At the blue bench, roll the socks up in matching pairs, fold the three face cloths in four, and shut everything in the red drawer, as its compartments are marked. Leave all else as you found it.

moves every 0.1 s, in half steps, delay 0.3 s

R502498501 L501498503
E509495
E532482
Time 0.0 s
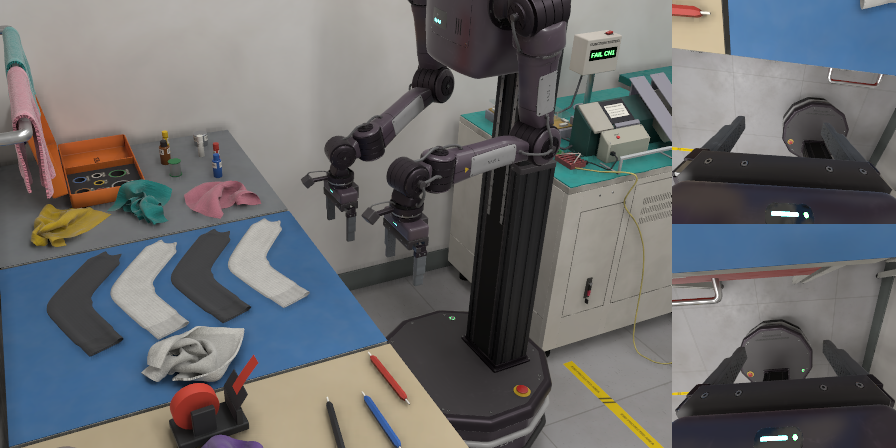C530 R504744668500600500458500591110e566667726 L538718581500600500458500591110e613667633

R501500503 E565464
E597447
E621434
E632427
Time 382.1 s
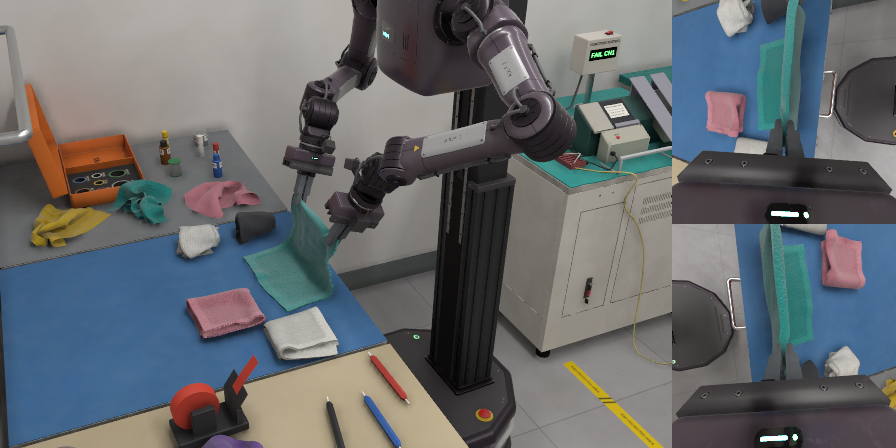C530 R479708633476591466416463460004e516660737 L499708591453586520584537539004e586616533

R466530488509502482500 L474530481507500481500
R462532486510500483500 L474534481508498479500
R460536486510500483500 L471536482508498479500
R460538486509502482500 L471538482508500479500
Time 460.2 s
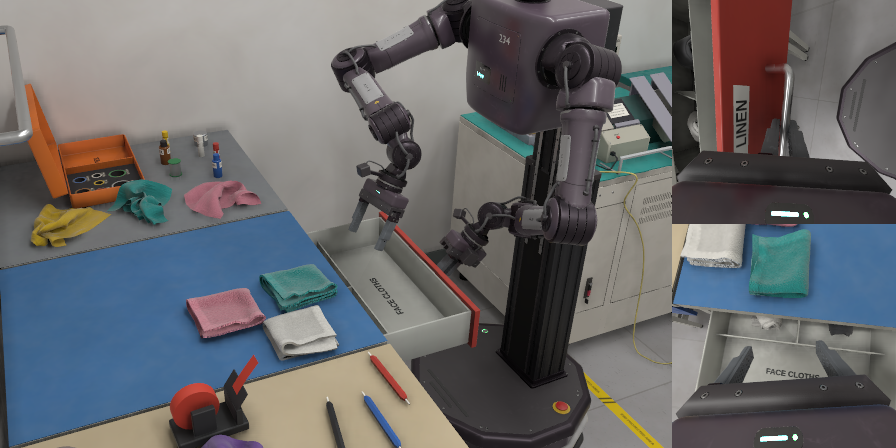C530 R518721616461588473443500582090e512649701 L563766642439578490573561532012e620686577

L476498486
hold
hold
hold
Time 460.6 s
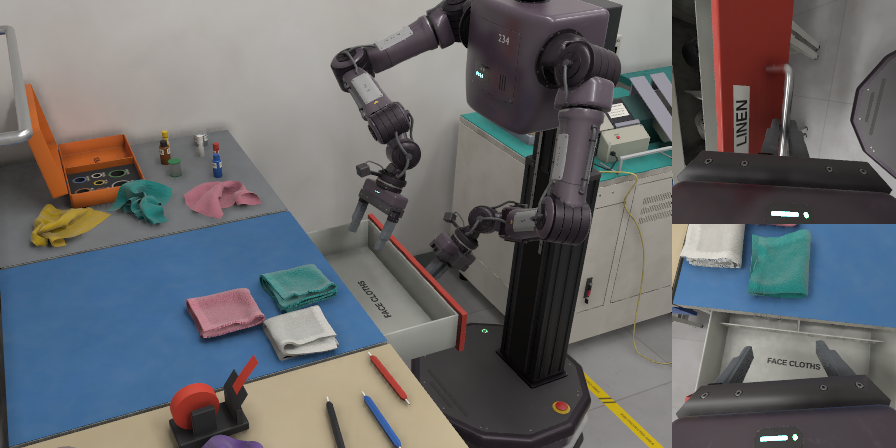C530 R518722616461588473443500582090e512649702 L556766638435575488570565530012e617685577

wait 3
L486498491498500504510
L490498493498500504504
L492498494e523508508
Le550514517
Le559514521
Le580516531
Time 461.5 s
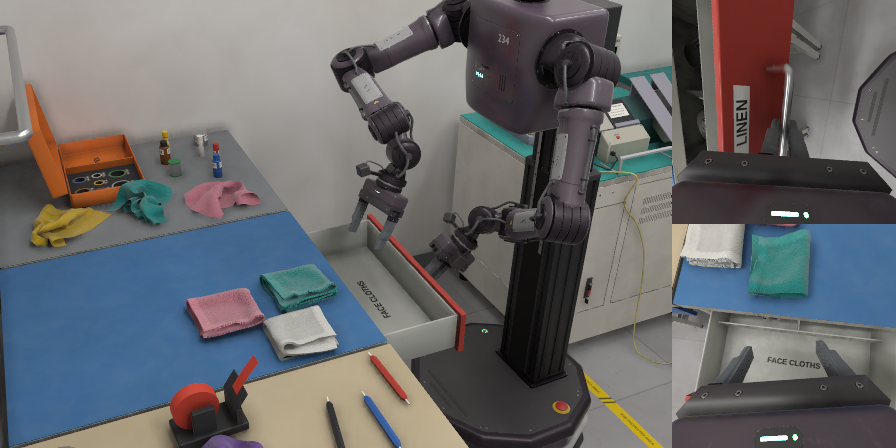C530 R518722616461588473443500582090e512649702 L556766638435575487569566530012e619686578

Le606520543
Le609520545
Le609520545
Le609520545
Le609520545
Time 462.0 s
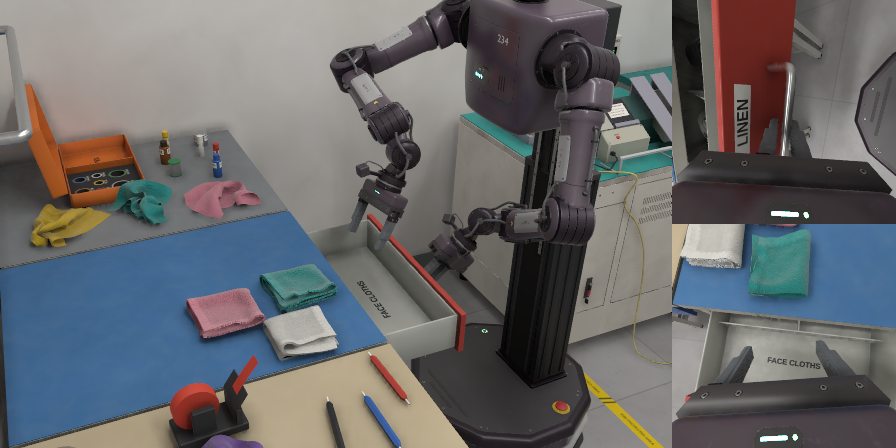C530 R518722616461588473443500582090e512649702 L555766638434574487569566529016e620686578

Le610520543
Le708526611
Le652512591
L500498496497498501516e605506572
L503498499e673496650
L514492498e628486613
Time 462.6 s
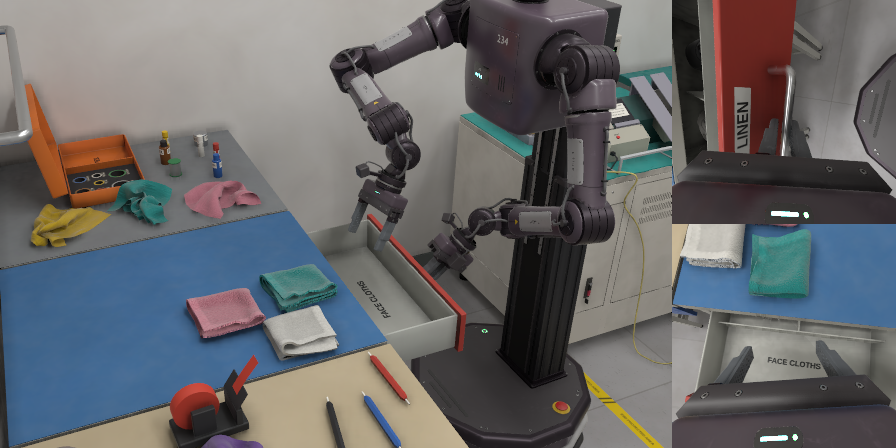C530 R518721616461588473443500582090e512649702 L555766638434574487569566530016e634689583

L529480498
L537468506
L538458504
L537454497
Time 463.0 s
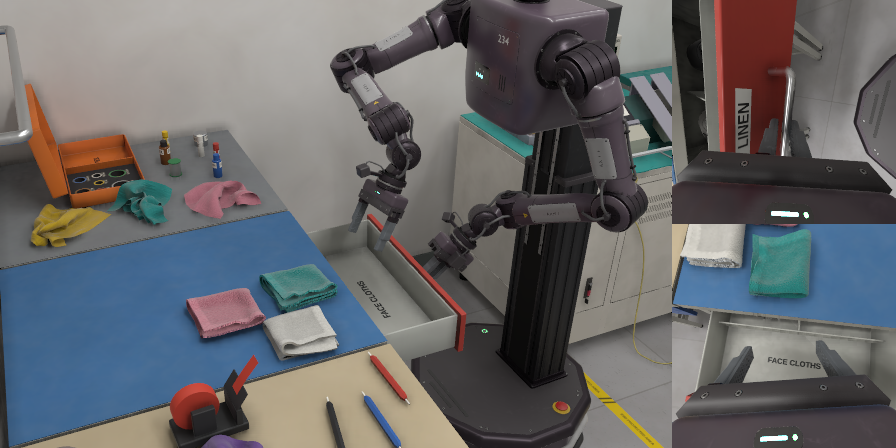C530 R518721616461588473443500582090e512649702 L557765638434574486568567530016e658687602

L530456483502500496500
L526458464503498495500
L530460446503498495500
L535460430503498495500
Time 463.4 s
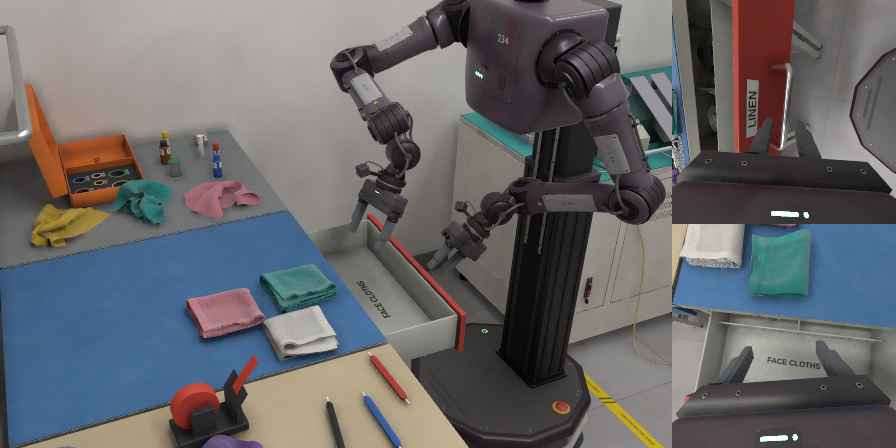C530 R518722616461588473443500582090e512649702 L564755638434574487569566530032e664683598

R502498501 L542460420503498495500
L543460414503498495500
L544460410503498495500
L543458414502498496500
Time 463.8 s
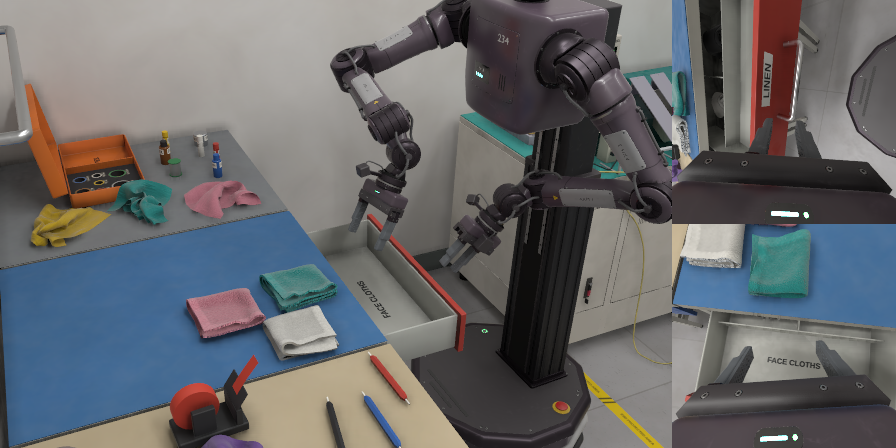C530 R518722616461588473443500582090e512649702 L571746625438577487571562532032e671673583

L539458421502500496500
L532456427501500494500
L522452429499498493500
L513450426499498493500
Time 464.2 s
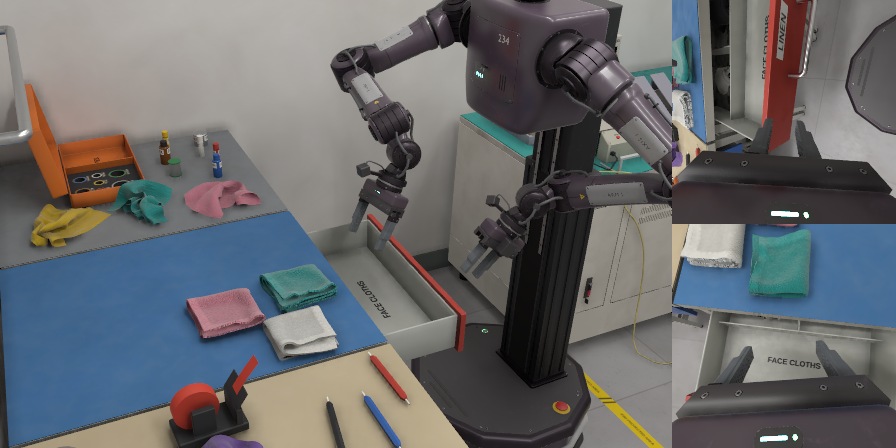C530 R518722616461588473443500582090e512649702 L581737605441580489573559534032e673652560

L501448423501498494500
L495454431500498496500
L496468452498498495500
L497478468
